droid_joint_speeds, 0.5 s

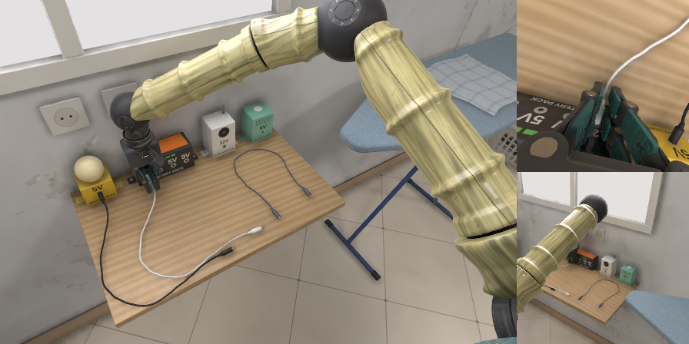R joints 117 21 37 80 -51 -58 56, 880 -170 48, -1 0 -100, 36 93 0, 10. Torso joints 507. Camera 314 156 752, 38 -56 -73, -79 -61 6

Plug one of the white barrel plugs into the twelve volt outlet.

[0.02, 0.00, -0.01, 0.03, 0.00, 0.01, 0.01, 1.00, 0.000]
